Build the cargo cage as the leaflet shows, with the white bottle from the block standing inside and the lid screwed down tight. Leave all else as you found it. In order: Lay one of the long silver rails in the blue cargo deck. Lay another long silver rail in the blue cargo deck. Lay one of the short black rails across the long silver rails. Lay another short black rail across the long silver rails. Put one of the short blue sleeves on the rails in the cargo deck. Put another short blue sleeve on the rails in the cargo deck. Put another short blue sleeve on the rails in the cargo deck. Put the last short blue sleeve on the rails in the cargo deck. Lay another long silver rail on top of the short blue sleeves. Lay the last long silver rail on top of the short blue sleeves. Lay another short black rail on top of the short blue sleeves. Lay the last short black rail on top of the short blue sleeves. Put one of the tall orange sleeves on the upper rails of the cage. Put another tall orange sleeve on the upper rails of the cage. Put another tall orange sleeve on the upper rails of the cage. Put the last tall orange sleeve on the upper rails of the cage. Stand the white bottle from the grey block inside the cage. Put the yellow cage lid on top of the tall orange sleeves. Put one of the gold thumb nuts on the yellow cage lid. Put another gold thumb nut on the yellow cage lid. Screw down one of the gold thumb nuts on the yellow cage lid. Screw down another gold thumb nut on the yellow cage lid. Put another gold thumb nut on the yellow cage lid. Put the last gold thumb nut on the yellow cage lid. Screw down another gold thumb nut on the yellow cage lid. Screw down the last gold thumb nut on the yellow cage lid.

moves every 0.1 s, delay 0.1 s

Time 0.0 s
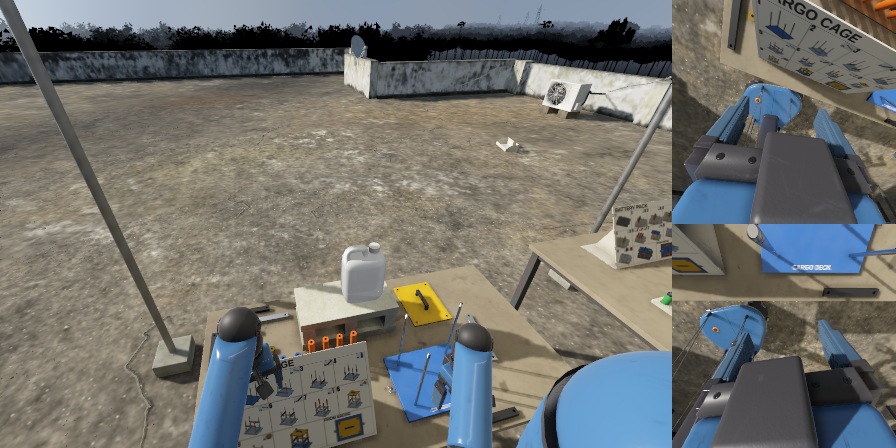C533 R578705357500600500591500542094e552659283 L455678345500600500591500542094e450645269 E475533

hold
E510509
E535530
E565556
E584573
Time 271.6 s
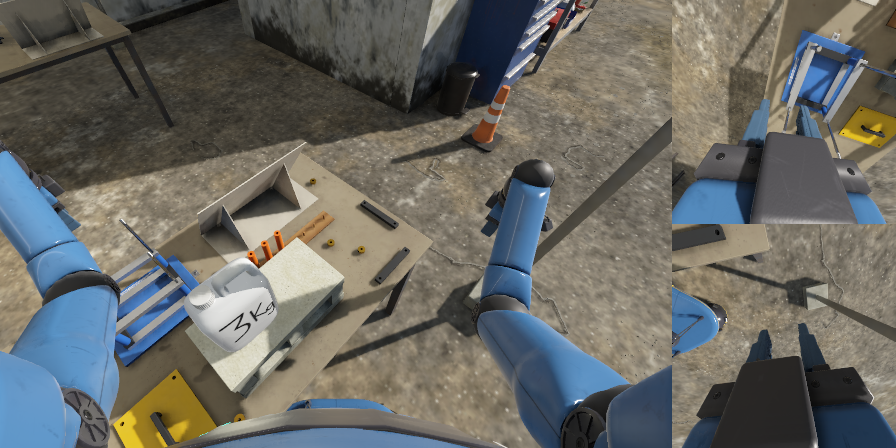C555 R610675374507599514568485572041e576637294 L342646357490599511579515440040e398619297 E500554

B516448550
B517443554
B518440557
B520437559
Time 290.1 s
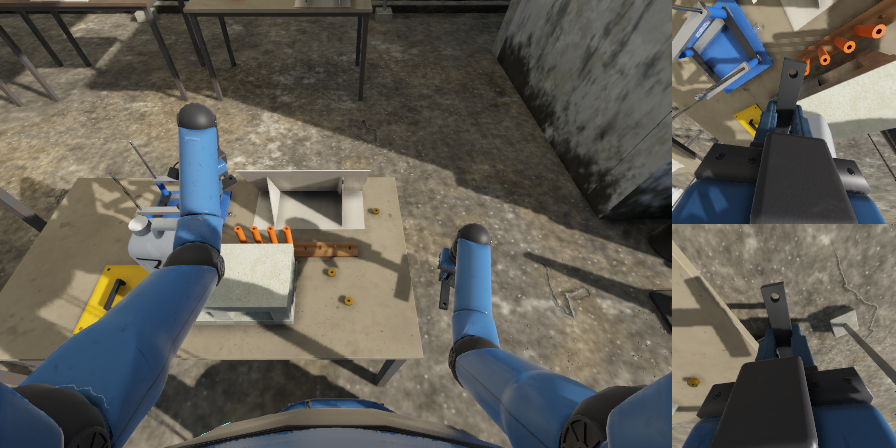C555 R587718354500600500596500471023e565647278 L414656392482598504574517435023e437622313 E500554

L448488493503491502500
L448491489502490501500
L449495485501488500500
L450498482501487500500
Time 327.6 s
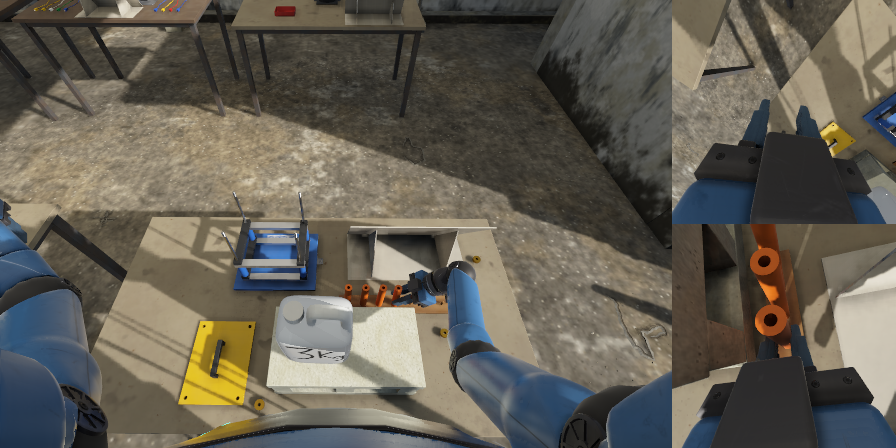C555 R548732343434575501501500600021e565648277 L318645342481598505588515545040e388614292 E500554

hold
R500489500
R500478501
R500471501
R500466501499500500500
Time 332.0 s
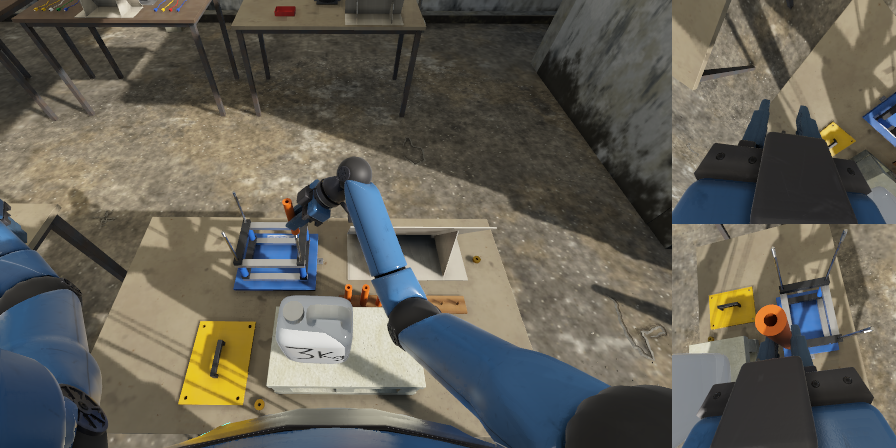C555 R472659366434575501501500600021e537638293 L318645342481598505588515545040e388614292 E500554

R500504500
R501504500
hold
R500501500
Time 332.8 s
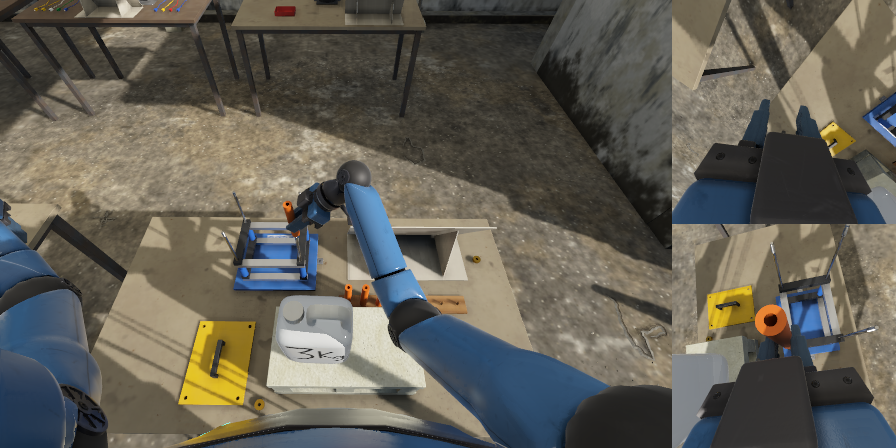C555 R472662366434575501501500600021e538638293 L318645342481598505588515545040e388614292 E500554

R501518500
R501523500
R501531500
R501536500
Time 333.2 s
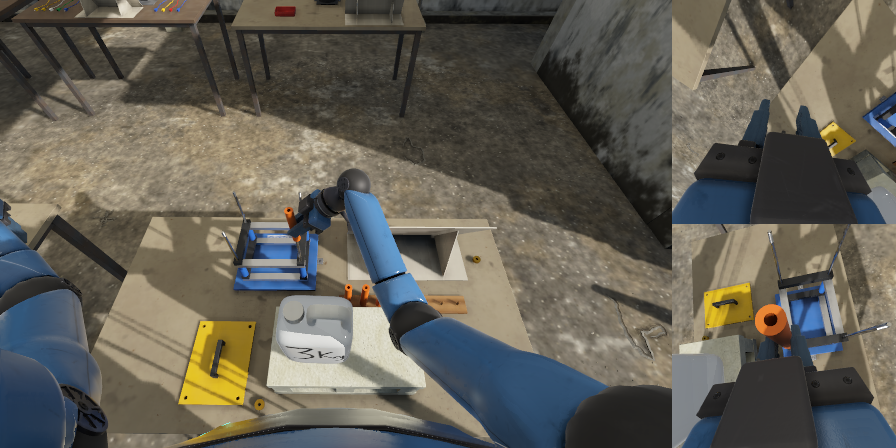C555 R472669366433574501501500600021e538640292 L318645342481598505588515545040e388614292 E500554

R500540500
R500540500
R499536500
R499532500
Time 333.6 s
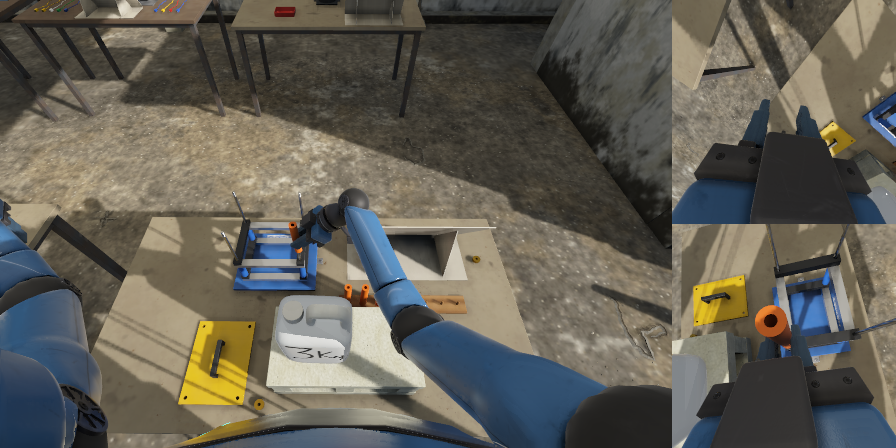C555 R472685366432573501501500600021e539640290 L318645342481598505588515545040e388614292 E500554

R499526500
R499520500
R499514500
R499508500
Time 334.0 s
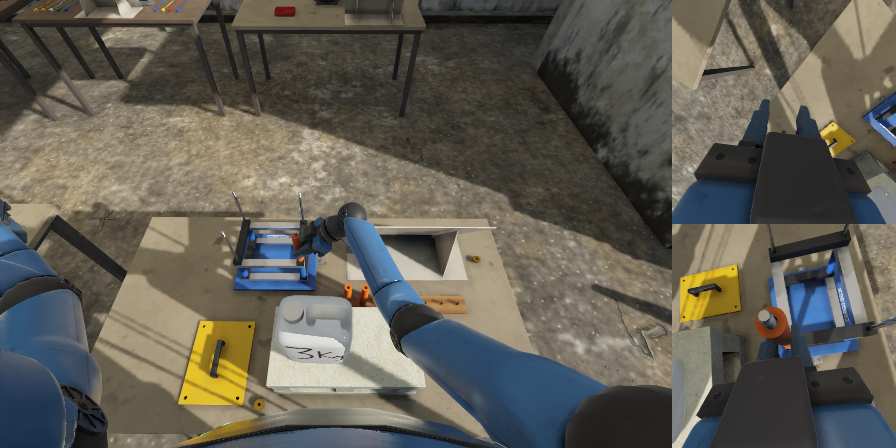C555 R472697366433574501501500600021e538640291 L318645342481598505588515545040e388614292 E500554

hold
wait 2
R500500500500500500500
hold
hold
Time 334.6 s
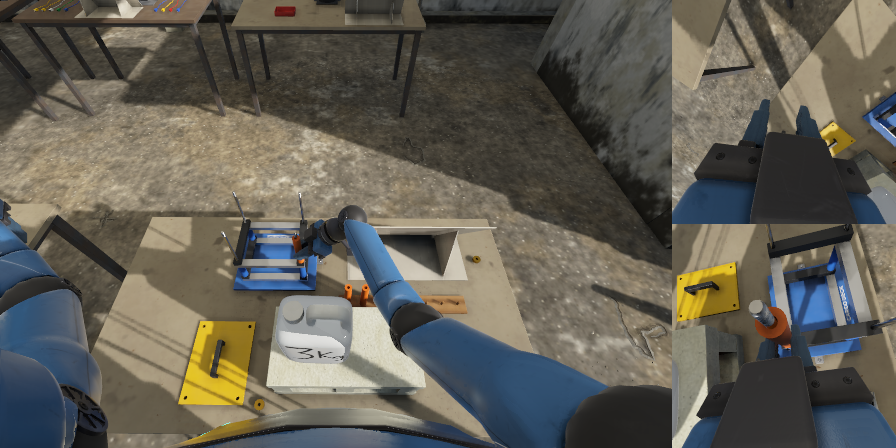C555 R472699366432574501501500600021e538640292 L318645342481598505588515545040e388614292 E500554

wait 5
R500500500500500500517
hold
hold
hold
hold
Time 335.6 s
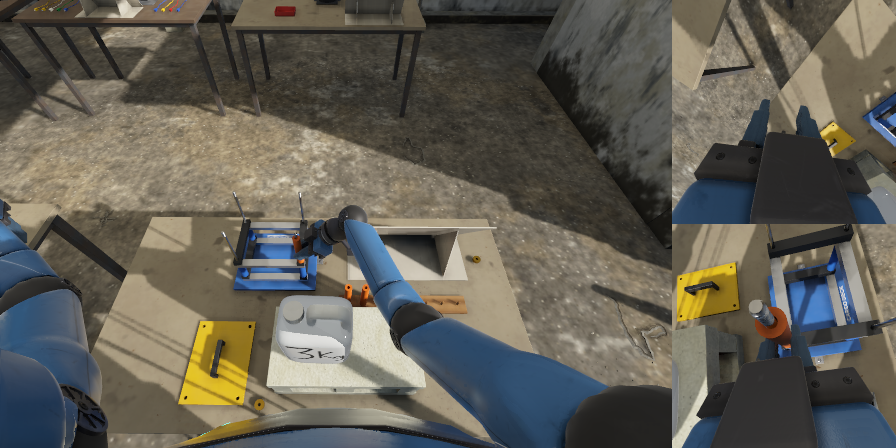C555 R472699366432574501501500600021e538640292 L318645342481598505588515545040e388614292 E500554

hold
R502497500
R506490500500500499500
R510483499
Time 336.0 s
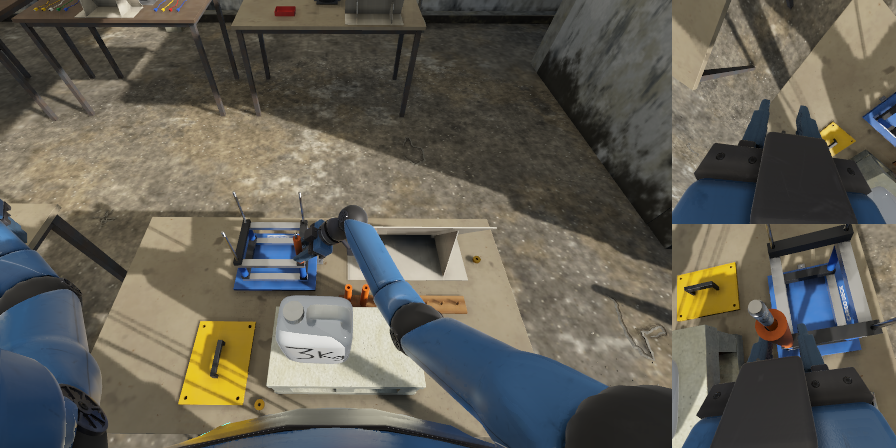C555 R473698366433574501501500600038e539640291 L318645342481598505588515545040e388614292 E500554

R514476499500499499500
R518475496
R525484488500500498500
R532495479
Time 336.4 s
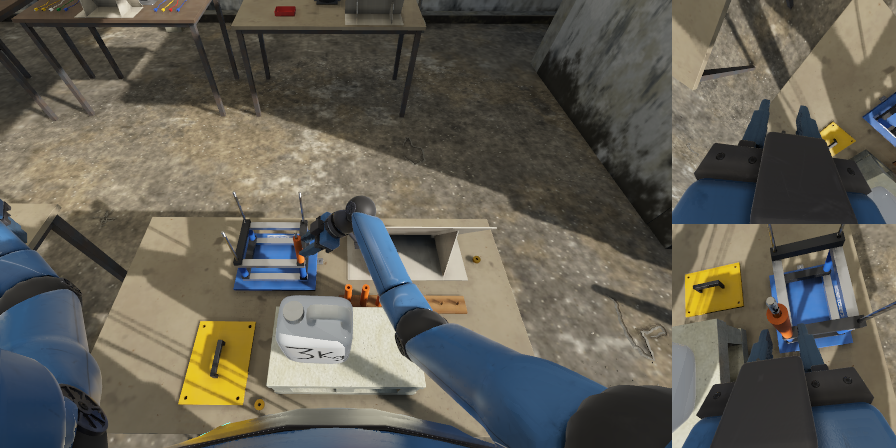C555 R479689365434575501501500600038e542642289 L318645342481598505588515545040e388614292 E500554

R538498473500498500500
R540496470501494502500
R542491474501489505500
R544490481501487507500
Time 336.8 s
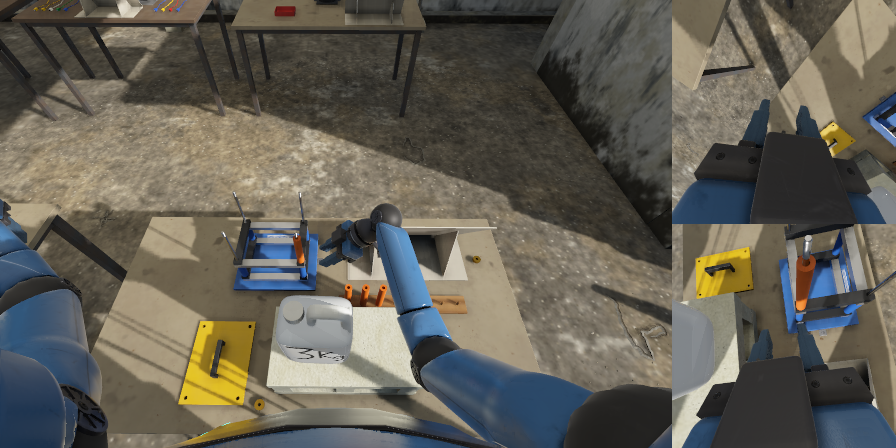C555 R494687355434575499497499600038e549648277 L318645342481598505588515545040e388614292 E500554

R546497490501491508500
R547507495500496508500
R546517496498501506500
R543524495496505504500
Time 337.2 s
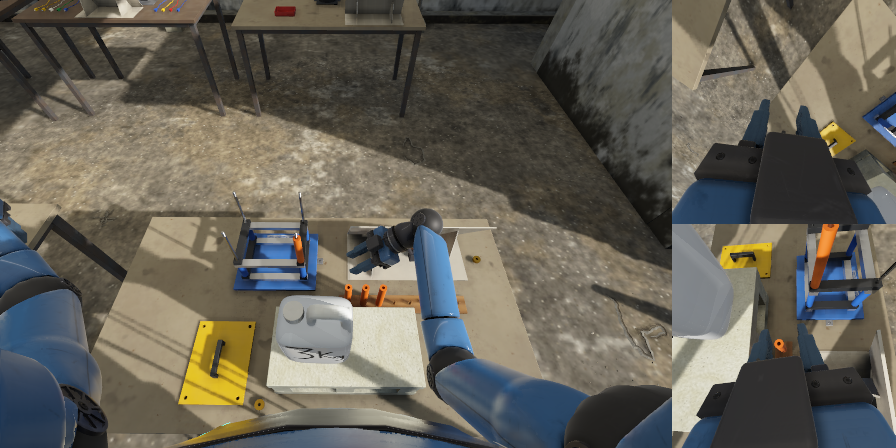C555 R514686349427567492485496599038e556649274 L318645342481598505588515545040e388614292 E500554

R541528493494508503500
R540528491493508501500
R540525490491506499500
R537523491491503497500
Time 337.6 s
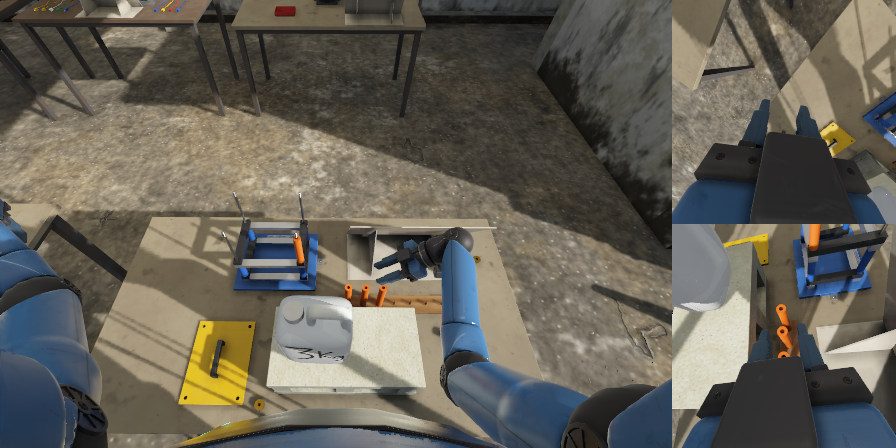C555 R533697346422563494495504600038e561650272 L318645342481598505588515545040e388614292 E500554

R522528496497501494500
R508533500504500491500
R500532500506500491500
R498526499506501492500
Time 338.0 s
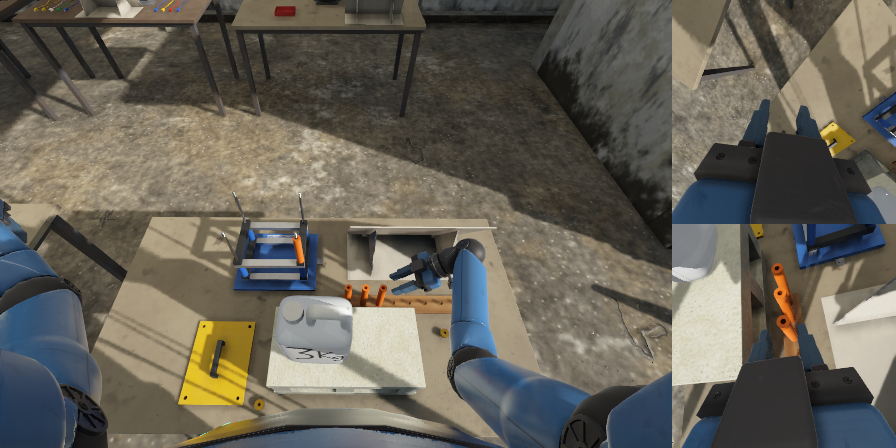C555 R543710344427568493499509600038e564649274 L318645342481598505588515545040e388614292 E500554

R499520499505501494500
R500515499504501496500
R500510499503501497500
R500506499
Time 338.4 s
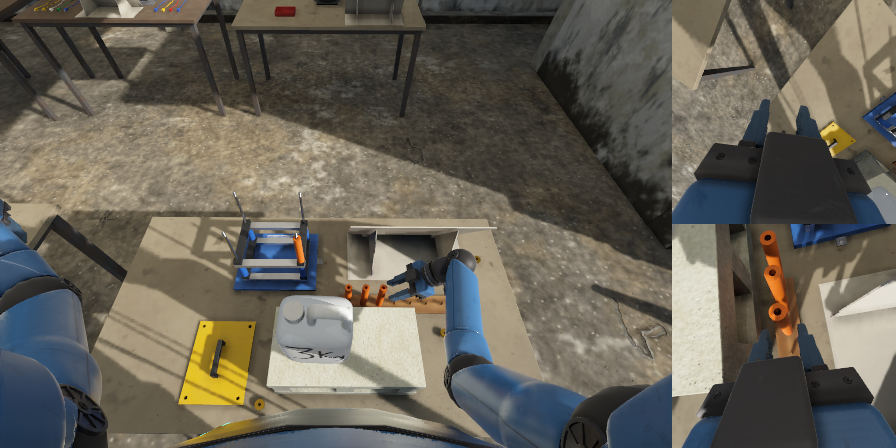C555 R543719344433575499500501600038e562650271 L318645342481598505588515545040e388614292 E500554

R500502500
hold
hold
hold
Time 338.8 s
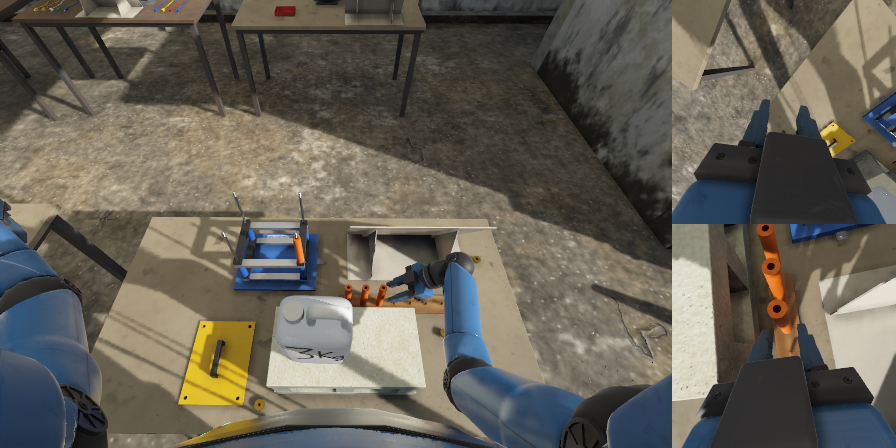C555 R543721343434575500501500600038e562650270 L318645342481598505588515545040e388614292 E500554

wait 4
R499500500
hold
hold
R499500500
R496505500
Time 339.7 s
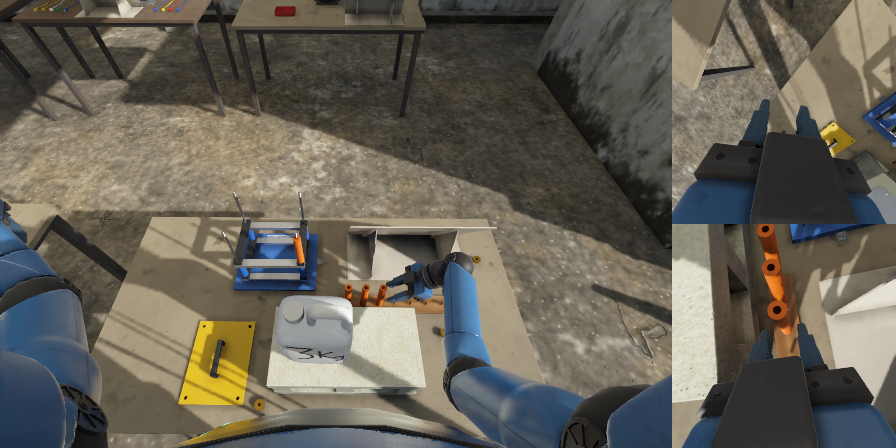C555 R542721344434575500501500600038e562650270 L318645342481598505588515545040e388614292 E500554

R492510499
R489515499
R487517500
R488516501
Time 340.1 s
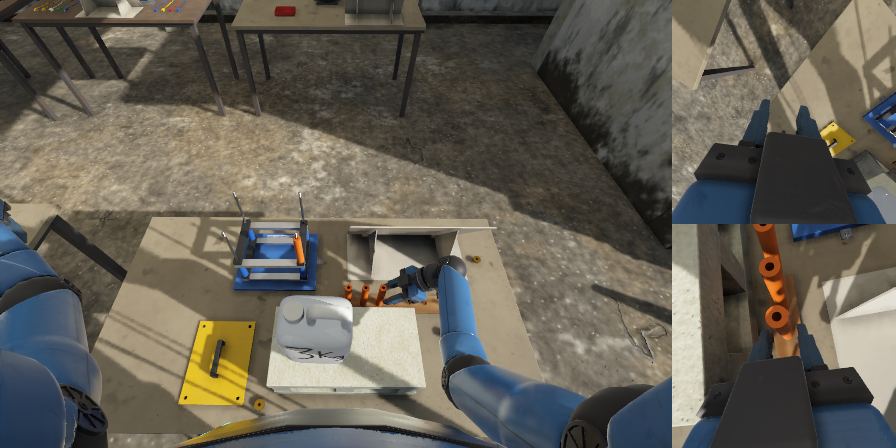C555 R538726343434575500501500600038e561650271 L318645342481598505588515545040e388614292 E500554

R491514500
R493510500
R495506500
hold
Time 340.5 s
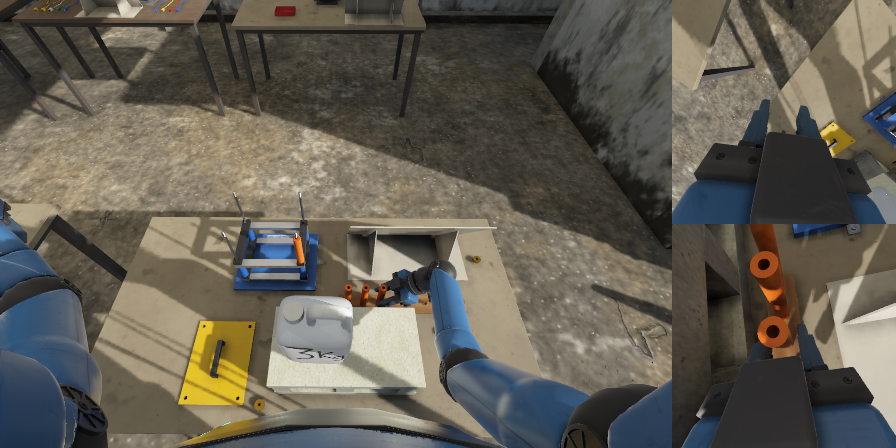C555 R535731343434575500501500600038e561649274 L318645342481598505588515545040e388614292 E500554

hold
R500499500500500500462
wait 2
R501500500
hold
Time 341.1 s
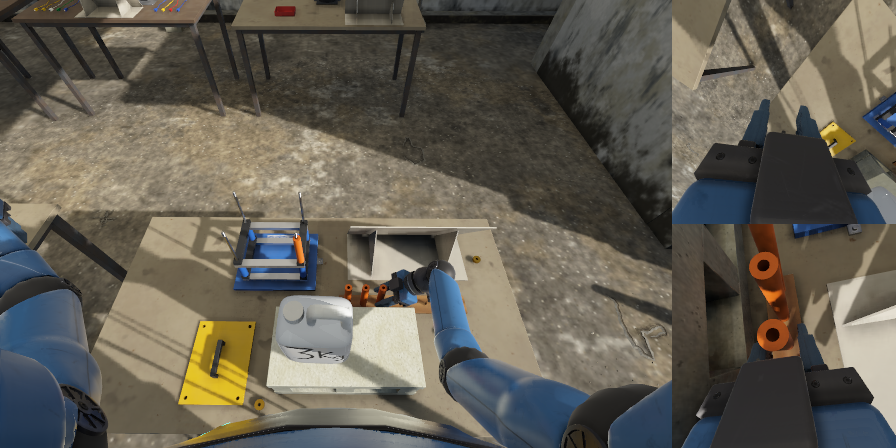C555 R534732344434575500501500600033e560649274 L318645342481598505588515545040e388614292 E500554

hold
hold
hold
R500489500
R500478500
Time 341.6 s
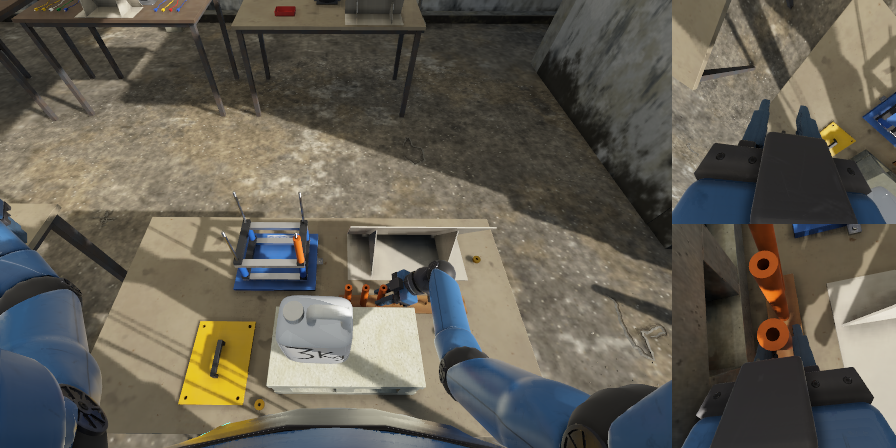C555 R534731343434575500501500600025e561649274 L318645342481598505588515545040e388614292 E500554

R500470500
R499465501
R499460504500502500500
R498457510500505500500
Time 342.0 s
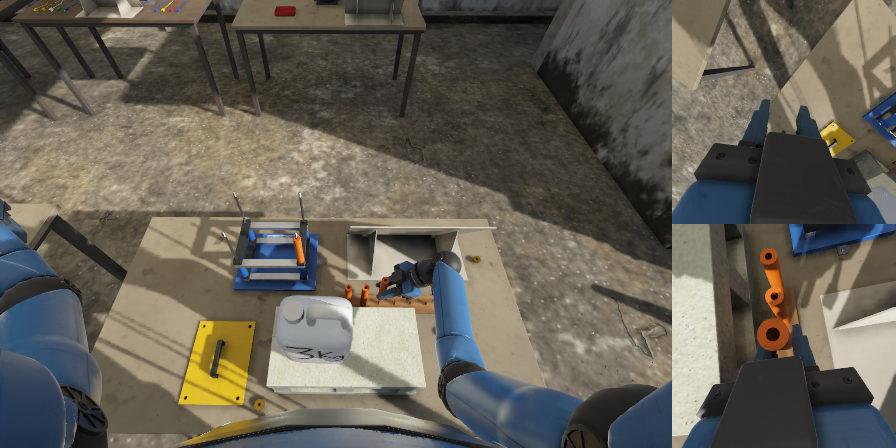C555 R534717344435576501501500600025e559651269 L318645342481598505588515545040e388614292 E500554

R496454515499508499500
R494452520498511499500
R492451521497513499500
R489451519497513500500
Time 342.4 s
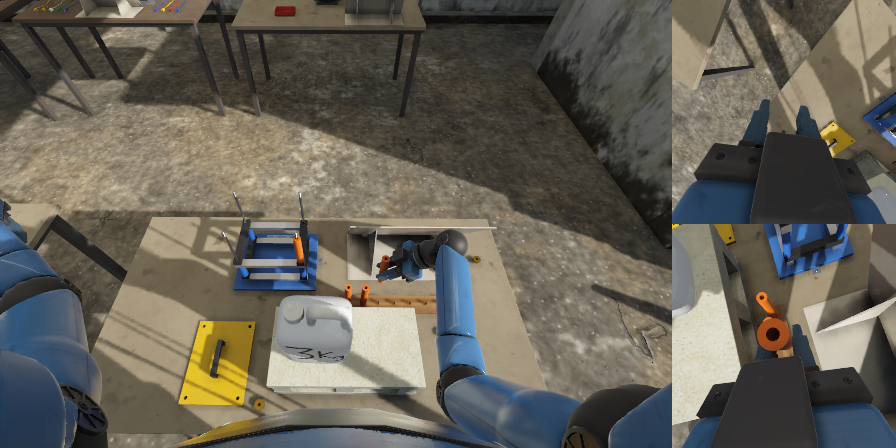C555 R532697351437577509516502599025e558652267 L318645342481598505588515545040e388614292 E500554

R484451517496513501500
R480453517495514502500
R473457518493515503500
R467463518492515504500
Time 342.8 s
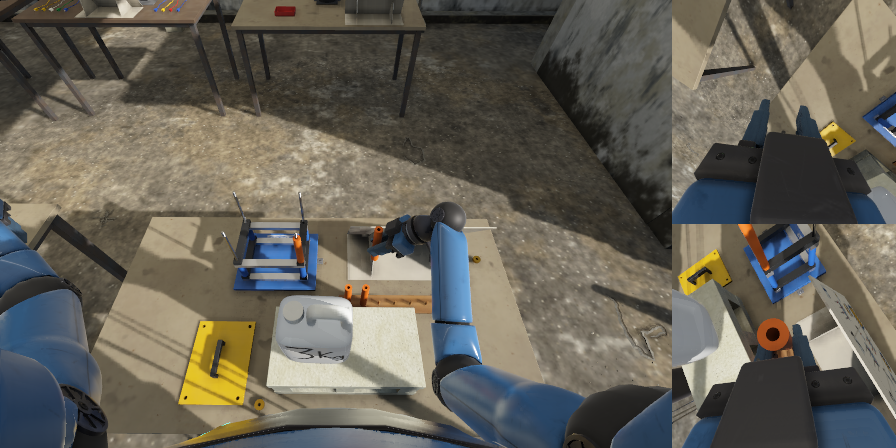C555 R525676359439578517536509593025e557650271 L318645342481598505588515545040e388614292 E500554

R462470520492515504500
R458476523491514504500
R457482526493514502500
R459486528497514499500
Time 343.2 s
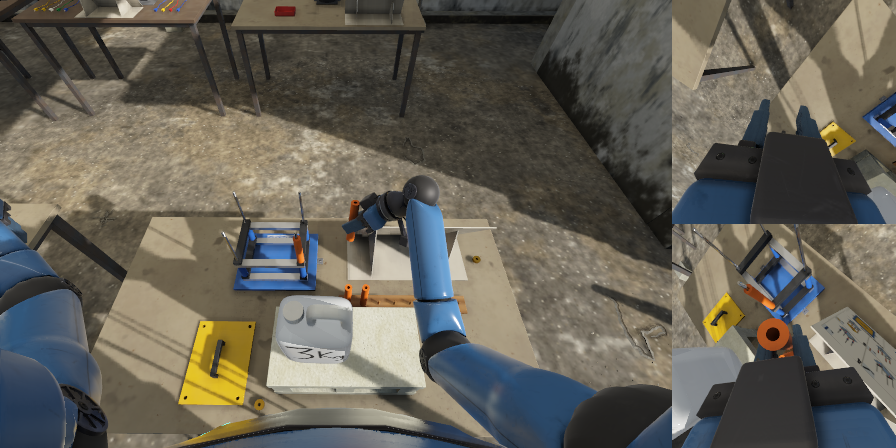C555 R507664369439577520555522581025e552647281 L318645342481598505588515545040e388614292 E500554

R465488530502514495500
R472488532506514492500
R480487531510512490500
R486486529512510488500
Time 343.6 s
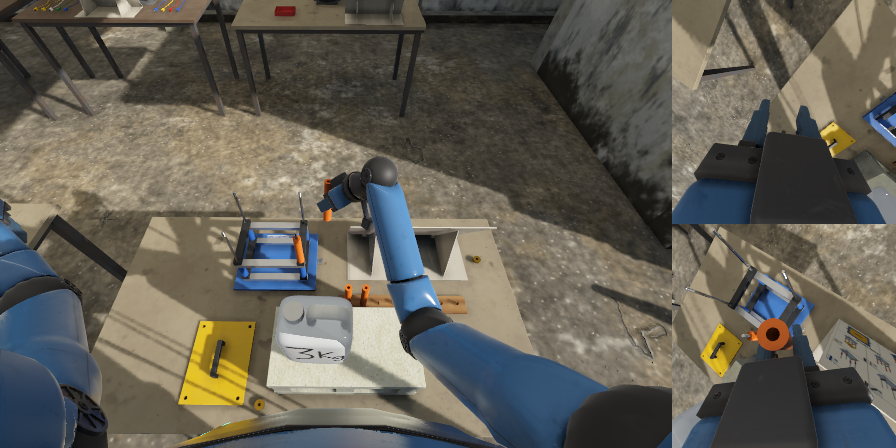C555 R493658382452580534572514568025e543641290 L318645342481598505588515545040e388614292 E500554

R486487529511510488500
R482490530510509490500
R476495527507508494500
R472500523505507498500
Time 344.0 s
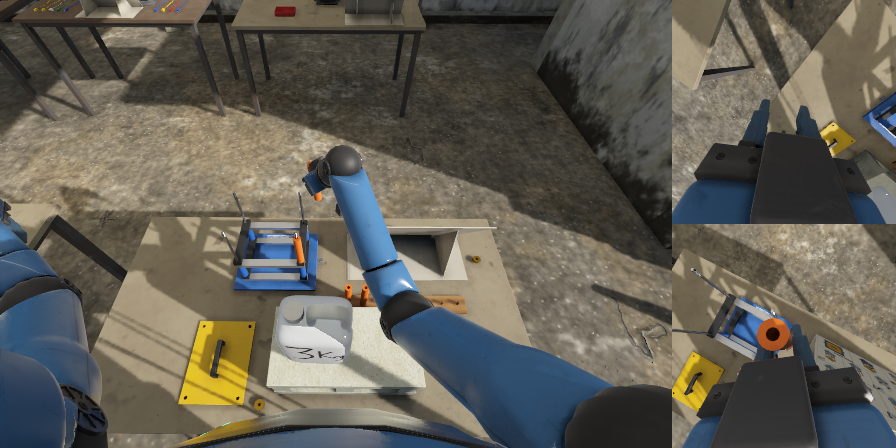C555 R485654395470580552581493558025e534636296 L318645342481598505588515545040e388614292 E500554

R475504518503505503500
R480506514501504506500
R488506509500503506500
R494503506500502505500
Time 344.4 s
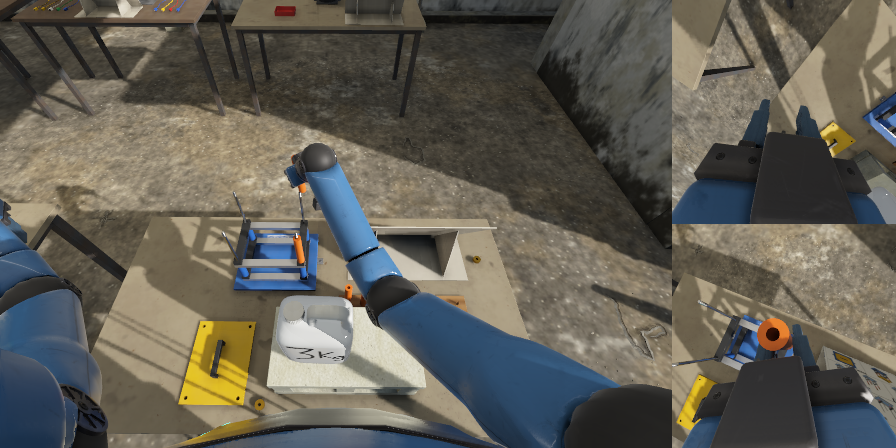C555 R474655403471577556586496551025e527630300 L318645342481598505588515545040e388614292 E500554

R498502503500501504500
R499501502
R500501501501500501500
hold
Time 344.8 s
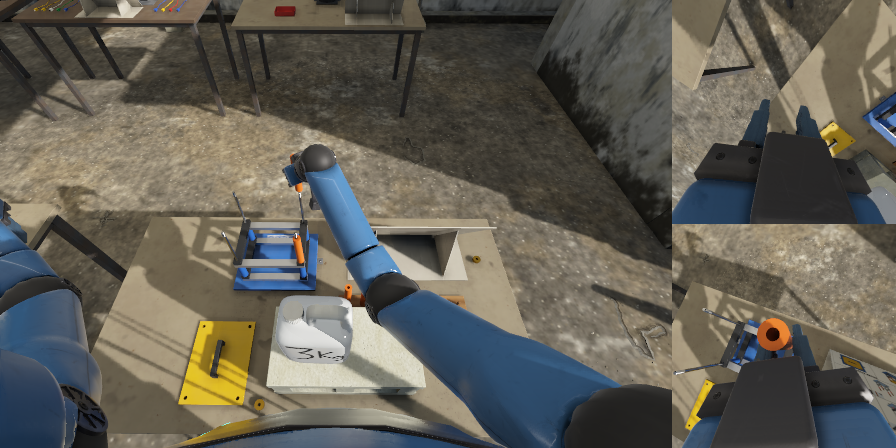C555 R473656404468576557587500550025e527629301 L318645342481598505588515545040e388614292 E500554

hold
hold
hold
R500503499499500500500
R500506500
